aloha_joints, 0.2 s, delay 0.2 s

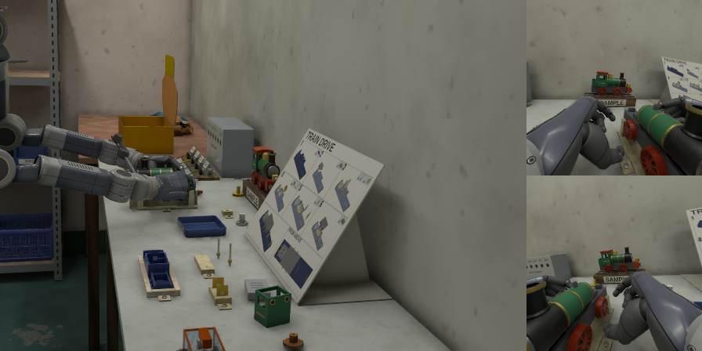R joints 23 16 -41 62 111 -19 -58, 596 -21 56, 34 75 -56, 91 -11 41, 33, tips 11 15 123, 15 80 125, 6 44 67, -10 42 59, -22 41 53. L joints 30 16 -36 62 99 -31 -51, 595 83 54, 32 -74 -59, -91 -8 -40, 31, tips 10 -16 123, 15 -80 125, 7 -44 67, -10 -41 59, -22 -40 53. Torso joints 651. Base. Camera 322 -1799 517, 27 94 -22, 96 -27 5
[0.524, 0.276, -0.627, 1.082, 1.729, -0.535, -0.891, 0.32, 0.010, -0.016, 0.123, 0.015, -0.080, 0.125, 0.007, -0.044, 0.067, -0.010, -0.041, 0.059, -0.022, -0.040, 0.053, 0.400, 0.285, -0.719, 1.073, 1.939, -0.331, -1.004, 0.34, 0.011, 0.015, 0.123, 0.015, 0.080, 0.125, 0.006, 0.044, 0.067, -0.010, 0.042, 0.059, -0.022, 0.041, 0.053, 0.651, 0.000, 0.000, 0.000]

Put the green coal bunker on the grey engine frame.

[0.659, 0.207, -0.693, 1.287, 1.178, -0.510, -0.477, 0.33, 0.015, -0.015, 0.124, 0.015, -0.079, 0.126, 0.007, -0.044, 0.073, -0.010, -0.041, 0.064, -0.021, -0.039, 0.058, 0.656, 0.339, -0.860, 1.230, 1.418, -0.584, -0.601, 0.33, 0.014, 0.015, 0.124, 0.015, 0.079, 0.125, 0.006, 0.043, 0.074, -0.010, 0.041, 0.065, -0.022, 0.039, 0.058, 0.652, 0.000, 0.000, 0.000]
